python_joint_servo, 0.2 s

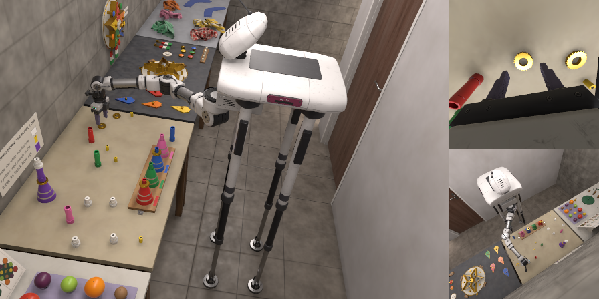R joints 47 86 -93 59 -92 85 -157, 867 -196 55, -1 0 -100, -19 -98 0, 64. Torso joints 660. Base. Camera 179 1418 1301, 0 -77 -63, -99 -10 12
arm.servo_j([0.821, 1.496, -1.630, 1.032, -1.600, 1.486, -2.741])
arm.gripper.move(0.064)
torso.move(0.660)
base.move(0.000, 0.000, 0.000)

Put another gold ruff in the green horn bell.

arm.servo_j([0.809, 1.483, -1.637, 1.006, -1.609, 1.466, -2.751])
